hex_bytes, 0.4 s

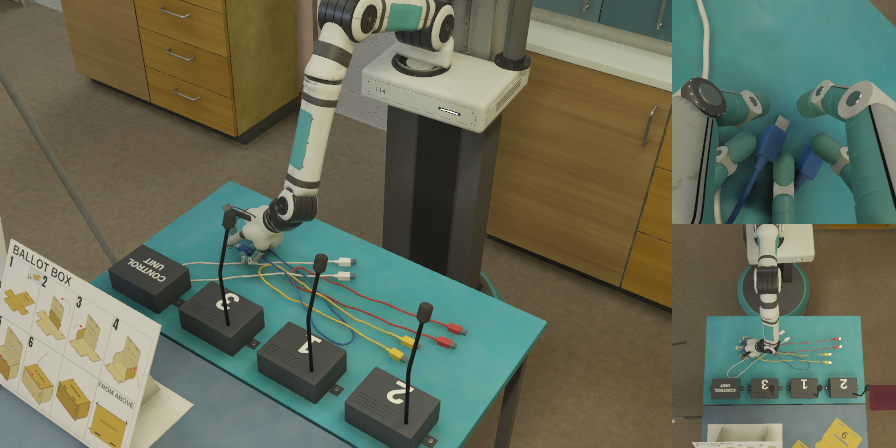R -227 1242 1480, -56 73 40, 74 22 64, 45, tips 0 -30 146, 28 -9 146, 18 25 146, -18 25 146, -29 -10 146. Base. Camera 2053, 0 63 78, 100 1 0

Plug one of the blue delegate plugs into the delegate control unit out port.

7E18117FE7F77FD7F5FFF8008E37986E785A75D7517117678B170B76092C86775F800800800
